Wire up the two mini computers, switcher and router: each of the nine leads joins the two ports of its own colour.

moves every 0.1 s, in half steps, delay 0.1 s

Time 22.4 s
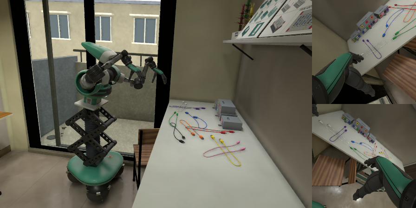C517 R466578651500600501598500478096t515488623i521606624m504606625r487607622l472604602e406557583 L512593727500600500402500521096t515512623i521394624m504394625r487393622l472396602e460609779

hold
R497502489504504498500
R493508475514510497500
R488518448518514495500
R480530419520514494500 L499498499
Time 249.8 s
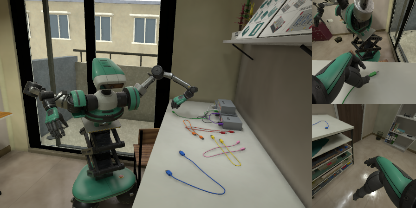C517 R380625514546588509519500402096t515488623i521606624m504606625r487607622l472604602e295592596 L546629656488590542596500528013t515473624i515433626m506457574r490460566l479461559e507563674

L497518506509498503500
L498536511514496505500
L498540511519496506500
L498534511519496506500
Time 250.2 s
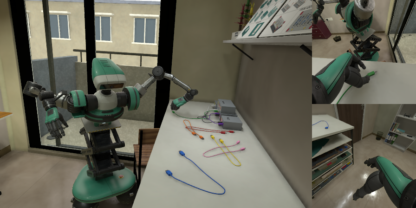C517 R380625514546588509519500402096t515488623i521606624m504606625r487607622l472604602e295592596 L545634658485586548595500530013t515473624i515433626m506457574r490460566l479461559e509564673

L496528513519496506500
L496522513517496505500
L496516510511498502500
L497510506
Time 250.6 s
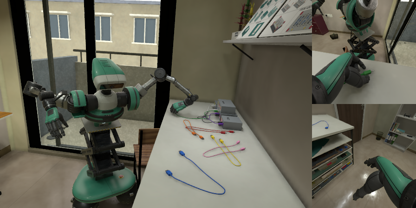C517 R380625514546588509519500402096t515488623i521606624m504606625r487607622l472604602e295592596 L545640661480578559594500533013t515473624i515433626m506457574r490460566l479461559e513567669

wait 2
Li500499500
hold
Lt499498500i500503500
L500502503t499493500i500505500
Lt499495500
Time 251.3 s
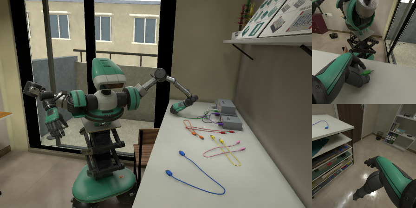C517 R380625514546588509519500402096t515488623i521606624m504606625r487607622l472604602e295592596 L544640661480578559594499533012t515472624i515435626m506457574r490460566l479461559e513567669

Lt500496500i501506500
Lt499496500i500505500
Lt499496500i500504500
Lt499499499i500503499
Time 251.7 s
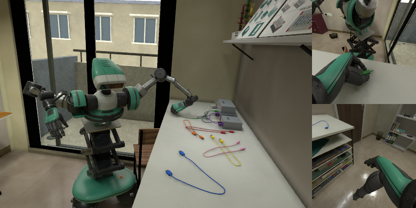C517 R380625514546588509519500402096t515488623i521606624m504606625r487607622l472604602e295592596 L544640661480578560594499533003t516467625i516441626m506457574r490460566l479461559e513567669

Lt499494498i501508498m500500499r500500499
Lt500490497i502511496m500500497r500500497l500500497
Lt500488497i502511496
Lm500500497r500500497l501500497
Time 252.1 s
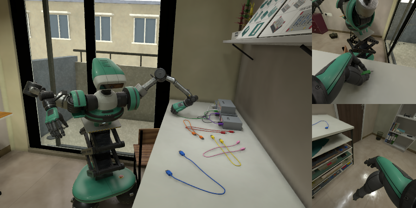C517 R380625514546588509519500402096t515488623i521606624m504606625r487607622l472604602e295592596 L544640661480578560594499533001t516466624i516444625m506457572r490460564l479461558e513567669

Lm500500497r500500497l501499498
Lm500500497r500500497l501499498
hold
Lt500490497m500500497r500500497l500500498
Li501509497m500500497l500500498
L499498501m500500497r500499497l500500498
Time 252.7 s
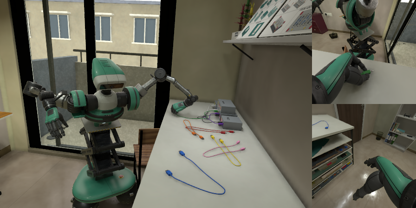C517 R380625514546588509519500402096t515488623i521606624m504606625r487607622l472604602e295592596 L544640661480578560594499533001t516466624i516444625m506456567r490460559l479460553e513567669

L499492501i501508497m500500497l500499498
L500484500499502501500t500493498i501507498m500499498
L499476504494514500500t500496499i501504499r499498499l500499500
L499474510490528496500i501503499m500500502r500499501l500500502
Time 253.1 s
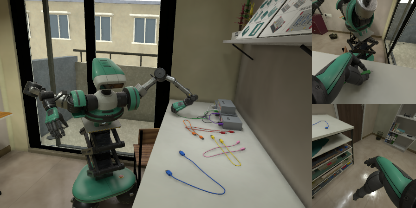C517 R380625514546588509519500402096t515488623i521606624m504606625r487607622l472604602e295592596 L544638662480578559595500531001t516466624i516443625m506456564r490459557l478459551e513567669

L501476514490534496500m500500503r500500502
L505480518493536499500i500504499m500500503r500501502l501501502
L514482521496536499500t500496499m500500502r500500502
L521486525497538500500
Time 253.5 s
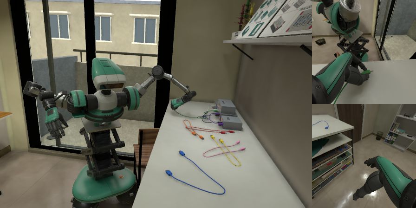C517 R380625514546588509519500402096t515488623i521606624m504606625r487607622l472604602e295592596 L546633665497582557600500506002t516466624i516442626m507456567r490459559l479460554e508563672

L525488529497538500500
L529488530497536500500
L534486534497536500500
L538488535500538500500
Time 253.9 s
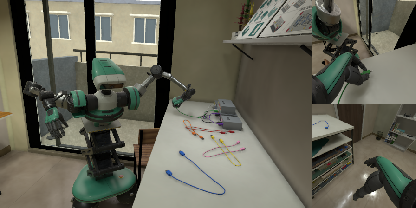C517 R380625514546588509519500402096t515488623i521606624m504606625r487607622l472604602e295592596 L552631671512584553598500479002t516466624i516443626m507456567r490458560l479460554e506562675

L538488535500538500500
L540486537500536500500e486492509
L544484541501536499500
L550480543503538497500
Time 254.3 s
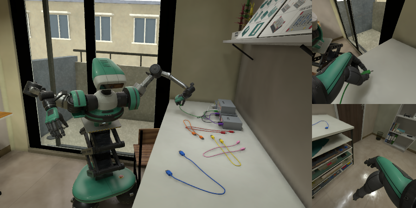C517 R380625514546588509519500402096t515488623i521606624m504606625r487607622l472604602e295592596 L562628679526584547588500453002t516466624i516443626m507456567r490458560l479460554e503561678

L557480545503538497500l500500501
L561480546503538497500t501496499
L566482550504536496500e495512528
L568482550504536496500e499522537
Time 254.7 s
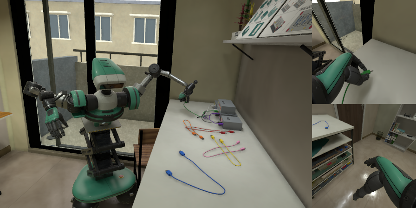C517 R380625514546588509519500402096t515488623i521606624m504606625r487607622l472604602e295591596 L575623688539583540571500430002t516466624i516443626m507456567r490458560l479460555e501561681

L571488550503538494500
L573492548503538494500e500522533
L573494545503536494500e503530538
L571498544501536496500e504528534
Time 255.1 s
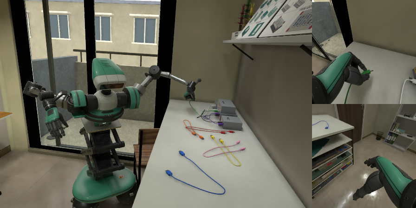C517 R380625514546588509519500402096t515488623i521606624m504606625r487607622l472604602e295592596 L591621699551581529550500413002t516466624i516443626m507456567r490458560l479460555e501565688

L572502543501538496500
L574502541503538494500
L577504541501538493500
L579504541501536493500
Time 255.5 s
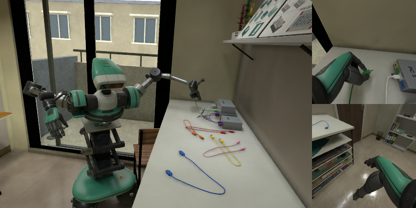C517 R380625514546588509519500402096t515488623i521606624m504606625r487607622l472604602e295591596 L607621707558580515524500403002t517466624i516443626m507456567r490458560l479460555e503571694

L583510536500536494500
L585518532498536493500
L580542525500532492500
L567562519500524492500
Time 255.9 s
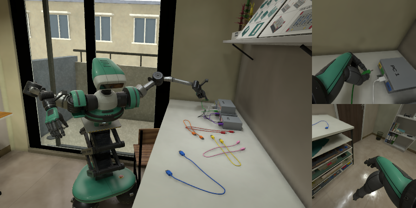C517 R380625514546588509519500402096t515488623i521606624m504606625r487607622l472604602e295591596 L625624714563578498497500400002t517466624i516443626m507456567r490458560l479460555e508580696

L543556510500514494500
L520536502
L504516498t499496499
hold
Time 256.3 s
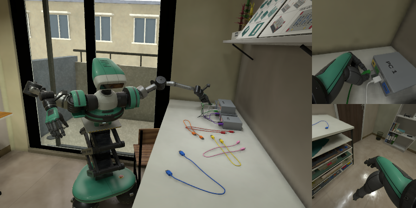C517 R380625514546588509519500402096t515488623i521606624m504606625r487607622l472604602e295591596 L633634715564576492488500401002t517466624i516443626m507456567r490458560l479460555e514589695

hold
hold
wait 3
L501500501
L511498502500508500500
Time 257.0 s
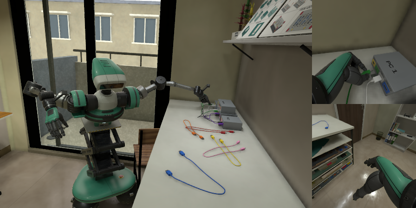C517 R380625514546588509519500402096t515488623i521606624m504606625r487607622l472604602e295591596 L632634715565576492488500401002t516466624i516443626m507456567r490458560l479460555e514589695

L520496502500514500500
L517498502
L510498501
L506500500
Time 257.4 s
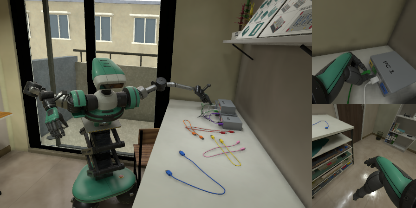C517 R380625514546588509519500402096t515488623i521606624m504606625r487607622l472604602e295591596 L636634716564576488482500402002t516466624i516443626m507456567r490458560l479460555e515591695

L506500500
L506500500
L506498500
hold
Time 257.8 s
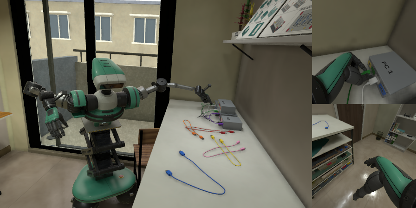C517 R380625514546588509519500402096t515488623i521606624m504606625r487607622l472604602e295591596 L637634715564576488482500402002t516466624i516443626m507456567r490458560l479460555e516593694

hold
hold
L506500500
L510500498499498499500t501494498i501506498m500500501r500501501
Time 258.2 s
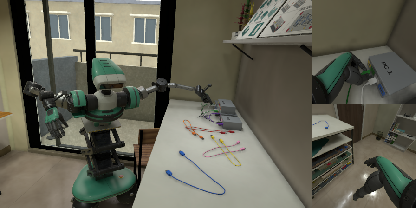C517 R380625514546588509519500402096t515488623i521606624m504606625r487607622l472604602e295591596 L637634715564576488482500402002t515466624i516443626m507456567r490458560l479460555e517593694

L511504497500496497500t502488496i502512495r500501500
L510506495498494496500t504480493i504520492m500500499r500500499l500500499
L510508493498492496500t505473489i505526487m500500497r500499497l500499498
L508506491500492494500t505471487i503529485
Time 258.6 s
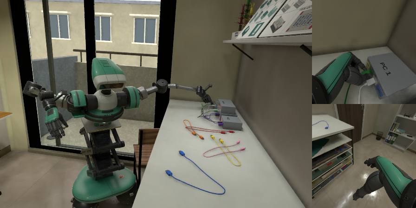C517 R380625514546588509519500402096t515488623i521606624m504606625r487607622l472604602e295591596 L639634715565575490485500401000t515465624i519444625m507456568r490459560l478460555e518595692

L511506488500492494500i500529484m500500497r500499497l500499498
L512508490498492496500t507472487i504529485m500499498l500499498
L514510491t508472487i505528485m500499498r499499498
L512514492499498499500
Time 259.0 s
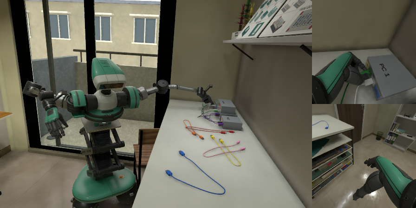C517 R379625514546588509519500402096t515488623i521606624m504606625r487607622l472604602e295591596 L640634714569572494492500400000t513464623i517444625m507456564r490457557l478458552e520596691

L512512492
L511508494
L510508495500502500500t509474488
hold
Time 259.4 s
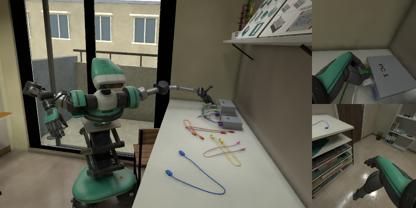C517 R379625514546588509519500402096t515488623i521606624m504606625r487607622l472604602e295591596 L641634714569572495493500400000t513463623i516443625m507455563r490457556l478458551e521598689

hold
L506504500499504507500t508480492i504523490
L503500503499508513500t503493498i501508498
L503502503t500500499i500499500
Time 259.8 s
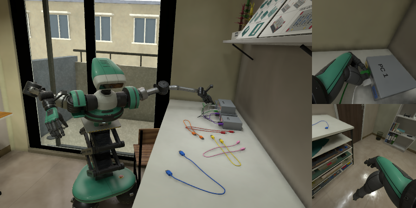C517 R379625514546588509519500402096t515488623i521606624m504606625r487607622l472604602e295591596 L641634714568573495492500400000t513463623i516443625m507455563r490457556l478458551e521598689

Lt500501500i500499500
Lt500501500i500498500
L497502500500498500500t500501500i500498500
L477502501499486501500
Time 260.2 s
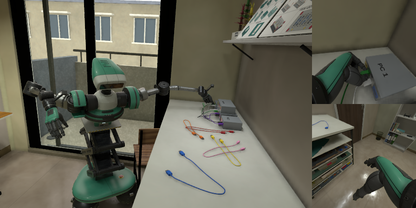C517 R380625514546588509519500402096t515488623i521606624m504606625r487607622l472604602e295591596 L641634714565575493489500401003t513465623i516441626m507455563r490457556l478458551e522599689

L460502502500474503500t500502500
L468500503501480501500
L487500502500492500500
Lm500502503r500502503l501502503
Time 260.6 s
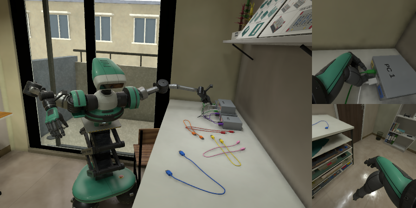C517 R380625514546588509519500402096t515488623i521606624m504606625r487607622l472604602e295591596 L635634715565576501502500400005t513467623i516439626m507455563r490457556l478458551e519594690

Lt502500501i500504500m500502511r500503510l501503508
Lt502498501i500505500
Lt501497501
Lt500496500r500500502
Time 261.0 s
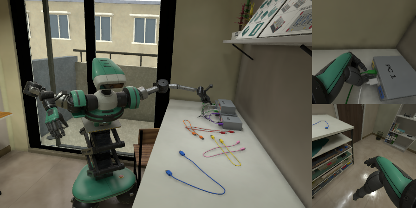C517 R380625514546588509519500402096t515488623i521606624m504606625r487607622l472604602e295591596 L635635715565576501503499400002t515467624i516442626m507457572r490460564l479461558e519594690

Li500504499
Lt500498500i500500499
Lt500498500
Li500499500
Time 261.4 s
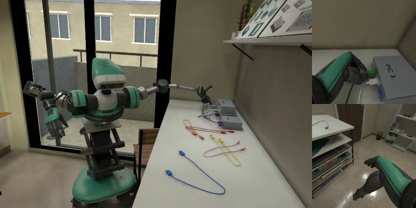C517 R380625514546588509519500402096t515488623i521606624m504606625r487607622l472604602e295591596 L635634715565576501503499400000t515464624i516445625m507457574r490460566l479461559e519594690

hold
Lt501494498i501505499m500500499r500500499l500500499
Lt501495499i501504499m500500497r500500497l500500498
L503498500l501500497
L506498500i500504499m500500497r500500497l501499498
